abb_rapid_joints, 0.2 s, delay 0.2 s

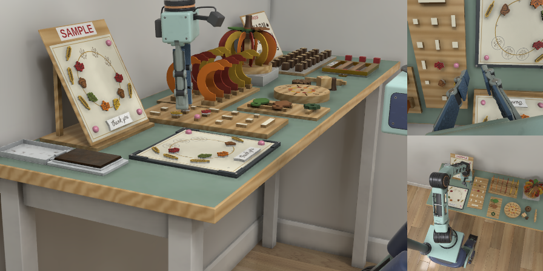R joints -13 42 -18 95 14 48 -27, 547 -8 76, -4 -3 -100, -28 96 -2, 31. Torso joints 335. Base. Camera -104 1221 401, 42 -86 -28, -90 -45 2
MoveAbsJ [-13.5,41.8,-18.4,95.1,13.8,47.8,-26.5], vmax, fine, tool0;
g_MoveTo 31.3;
Set_torso [334.6];
Set_base [0.0,0.0,0.0];

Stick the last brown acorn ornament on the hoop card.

MoveAbsJ [0.0,46.2,-13.1,86.8,11.8,48.3,-47.4], vmax, fine, tool0;
Set_base [0.1,-0.2,0.0];
